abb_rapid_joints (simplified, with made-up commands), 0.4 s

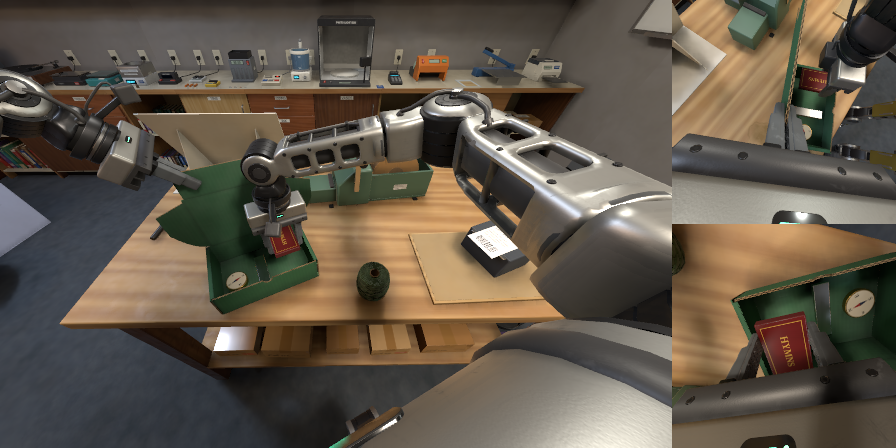R joints 88 21 -101 87 89 -78 66, 463 -60 109, -1 0 -100, -1 100 0, 57. L joints 97 34 -96 73 -53 62 -60, 559 73 258, 7 -64 -76, -100 -1 -8, 2. Torso joints 459. Base. Head -24 46. Camera 114 -33 513, 64 -29 -72, -41 -91 0
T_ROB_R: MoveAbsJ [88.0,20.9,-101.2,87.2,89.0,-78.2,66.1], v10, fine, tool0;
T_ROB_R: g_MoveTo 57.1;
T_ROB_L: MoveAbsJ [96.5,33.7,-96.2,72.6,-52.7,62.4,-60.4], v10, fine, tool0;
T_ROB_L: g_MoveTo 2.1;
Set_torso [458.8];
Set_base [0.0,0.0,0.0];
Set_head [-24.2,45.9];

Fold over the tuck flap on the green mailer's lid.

T_ROB_R: MoveAbsJ [81.1,18.4,-105.9,84.0,83.2,-70.6,67.1], v200, fine, tool0;
T_ROB_R: g_MoveTo 50.3;
T_ROB_L: MoveAbsJ [96.8,33.7,-96.1,72.6,-52.7,62.6,-60.4], v10, fine, tool0;
T_ROB_L: g_MoveTo 0.0;
Set_torso [455.7];
Set_base [0.0,-0.1,0.0];
Set_head [-24.1,45.9];
